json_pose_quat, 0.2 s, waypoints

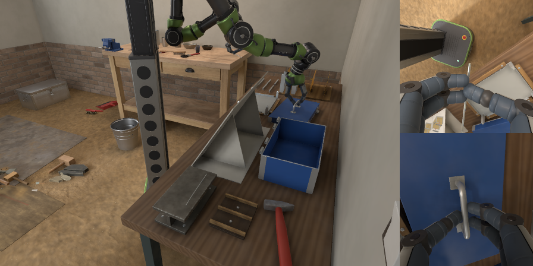R 617 -175 76, 20 -17 -97, 75 -61 26, 5, tips 0 -13 145, 12 9 147, -12 9 146. L 357 144 249, -20 -4 -98, 96 20 -21, 0, tips 0 5 127, 12 -5 131, -12 -5 130. Base. Camera 50 -1261 551, 7 87 -50, 100 -9 -2
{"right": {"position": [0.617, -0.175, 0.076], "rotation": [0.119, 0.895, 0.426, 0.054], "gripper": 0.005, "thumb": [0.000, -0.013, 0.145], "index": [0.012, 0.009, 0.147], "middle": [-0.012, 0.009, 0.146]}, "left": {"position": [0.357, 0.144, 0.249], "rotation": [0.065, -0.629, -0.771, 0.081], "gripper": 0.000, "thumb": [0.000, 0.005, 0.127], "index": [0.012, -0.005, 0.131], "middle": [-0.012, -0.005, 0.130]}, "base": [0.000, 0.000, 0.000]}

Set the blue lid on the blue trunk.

{"right": {"gripper": 0.000, "thumb": [0.000, 0.007, 0.134], "index": [0.012, -0.007, 0.138], "middle": [-0.012, -0.006, 0.139]}, "left": {"position": [0.356, 0.144, 0.249], "thumb": [0.000, -0.011, 0.114], "index": [0.012, 0.009, 0.121], "middle": [-0.012, 0.008, 0.121]}}
